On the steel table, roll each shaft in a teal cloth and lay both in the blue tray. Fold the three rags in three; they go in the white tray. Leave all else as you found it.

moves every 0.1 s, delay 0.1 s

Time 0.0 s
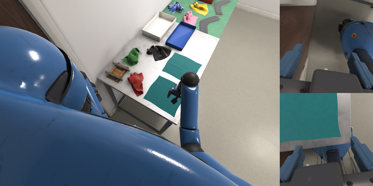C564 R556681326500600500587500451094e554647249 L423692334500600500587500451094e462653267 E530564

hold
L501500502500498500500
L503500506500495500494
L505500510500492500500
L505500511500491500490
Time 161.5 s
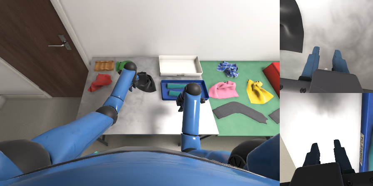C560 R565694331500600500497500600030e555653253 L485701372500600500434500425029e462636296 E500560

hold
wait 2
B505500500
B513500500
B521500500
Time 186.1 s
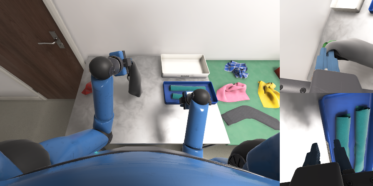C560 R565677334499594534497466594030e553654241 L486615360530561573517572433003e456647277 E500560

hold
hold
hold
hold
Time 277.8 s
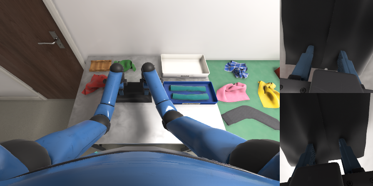C560 R510697366499600498499502600050e537639292 L467697365500600498501498400050e453643287 E500560

hold
hold
R500502500 L500502500
R500502500499500500500 L500502500499500500500
hold
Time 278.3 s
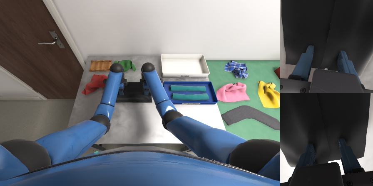C560 R510697366499600498499502600050e537639292 L467697365500600498501498400050e453643288 E500560

L500503500
R500502500499500500493 L500503500500500500493
hold
L500503500499500500500
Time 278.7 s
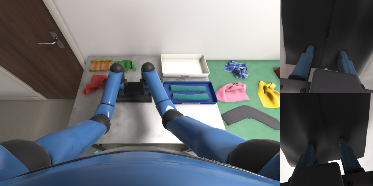C560 R510697366500600497499503600050e537639293 L467697365500600498502498400050e453643288 E500560

R500503500500500500504 L500502500499500500504
hold
R500502499
R500502499499500500493 L500503499499500500494
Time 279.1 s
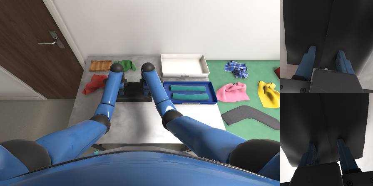C560 R510697366500600498499502600044e537639292 L467697365500600498502498400043e453643288 E500560

hold
hold
L500503500499500500504
hold
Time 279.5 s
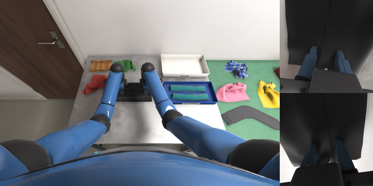C560 R510697366500600498499502600037e537639292 L467697365500600498502498400037e453643288 E500560

hold
R500502500499500500493 L500503499500500499492
hold
L499502499499500500500
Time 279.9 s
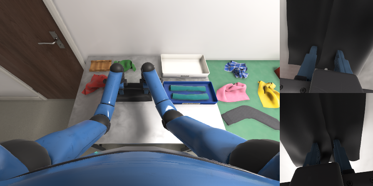C560 R510697366500600497499503600030e537639292 L467697365500600498502498400038e453643288 E500560

hold
L500503500
hold
R500502500500500500504
R500502500500500500492 L500502500500500500492
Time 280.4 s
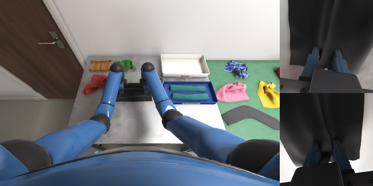C560 R510697366500600497499503600030e537639293 L467697365500600497502497400030e453642288 E500560

hold
hold
hold
hold
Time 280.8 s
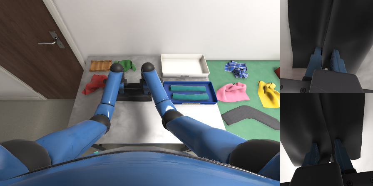C560 R510697366500600497499503600030e537639292 L467697365500600498502498400022e453643288 E500560

hold
R501502500500500500492 L500503500500500500492
hold
hold
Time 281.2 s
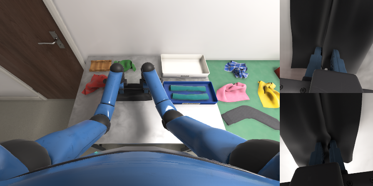C560 R510697366500600497499503600016e537639292 L467697365500600498502498400022e453643288 E500560

hold
R500502500499500500494 L499503500499500500494
hold
R501502500500500500500
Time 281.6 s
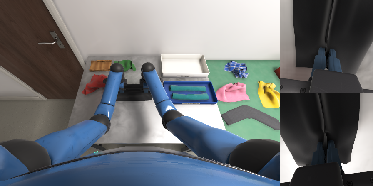C560 R510697366500600497499503600008e537639293 L467697365500600497501497400008e453642288 E500560

R501502500500500500495
hold
L499503499500500500495
hold
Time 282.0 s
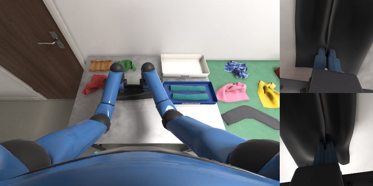C560 R510697366499600497498503600003e537639293 L467697365500600497501497400008e453642289 E500560

hold
hold
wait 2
R501491500503500500500 L499491500502499500500
R501478501505500500500 L499479501505499500500
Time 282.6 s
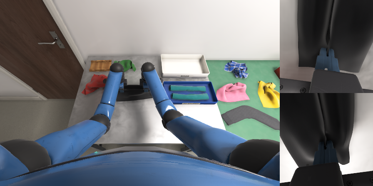C560 R510697366499600498498502600003e537639292 L467697365500600498501498400003e453643288 E500560

R501471502507500499500 L499470502507500501500
R500468503509500499500 L500468502509500501500
R501468504510500500500 L501468504510500501500
R501469506511500500500 L501469506511500500500
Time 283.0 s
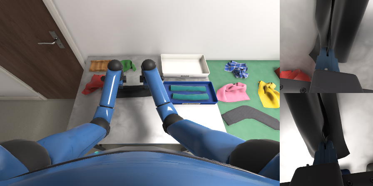C560 R510684367499599510498490599003e538641288 L467684366500599510502510401003e453644284 E500560

R502471508511500500500 L501471508511500500500
R502473509511500500500 L501473510511500501500
R503474511510500500500 L502474512510500501500
R504476514509500500500 L503475513509500500500
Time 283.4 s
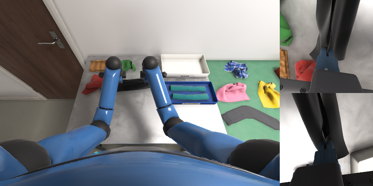C560 R511671370499596527498473596003e538643285 L467671370499596527502527404003e453645282 E500560

R505477518508500500500 L505476517509500500500
R506477521508501500500 L506478521508500500500
R507478523508501500500 L506479523507500500500
R508479525508500500500 L507479525508500501500
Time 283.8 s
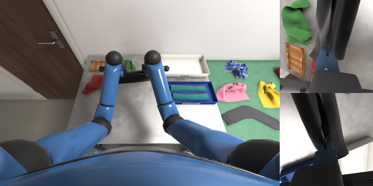C560 R513660379499592538499462592003e538642288 L469660378499592539502539408003e455644285 E500560

R508481526507500500500 L508480526507500501500
R509482526507500500500 L508481527507500500500
R508484526506500500500 L508484527506500500500
R508485526505500500500 L507486526506500500500
